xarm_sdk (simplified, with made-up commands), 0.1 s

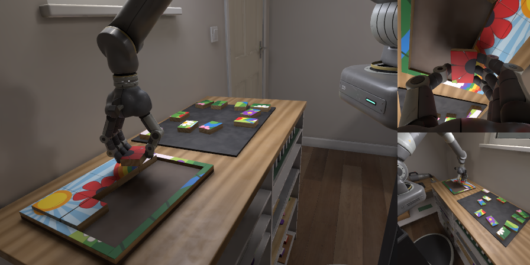R 691 -27 88, 4 0 -100, 99 -11 4, 48, tips 0 -38 175, 30 34 178, 0 34 178, -30 34 178. Base. Camera 448 625 385, 10 -93 -36, -99 -7 -8
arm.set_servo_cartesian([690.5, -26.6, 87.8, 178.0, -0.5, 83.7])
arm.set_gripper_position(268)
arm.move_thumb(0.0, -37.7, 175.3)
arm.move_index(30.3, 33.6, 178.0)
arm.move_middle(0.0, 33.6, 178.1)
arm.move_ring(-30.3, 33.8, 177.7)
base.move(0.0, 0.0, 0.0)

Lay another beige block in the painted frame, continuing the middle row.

arm.set_servo_cartesian([690.3, 37.6, 82.7, 178.0, -0.4, 72.4])
arm.set_gripper_position(186)
arm.move_thumb(0.0, -13.2, 167.9)
arm.move_index(30.3, 21.7, 175.1)
arm.move_middle(0.0, 20.1, 174.6)
arm.move_ring(-30.3, 22.4, 175.3)
